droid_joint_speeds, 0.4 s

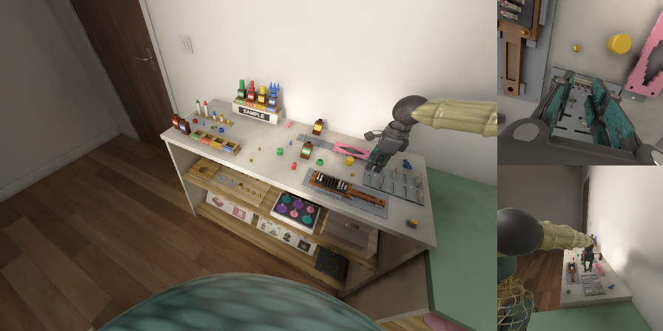R joints 126 55 43 105 -75 -70 -31, 723 -381 74, 1 -1 -100, 94 -34 1, 27. Torso joints 591. Base. Head 10 45. Camera 130 13 592, 69 12 -71, 17 -99 0

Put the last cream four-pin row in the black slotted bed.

[0.04, -0.20, 0.08, 0.33, 0.02, 0.07, 0.48, 0.83, 0.002, 0.000, 0.000, 0.000, 0.00, 0.00]
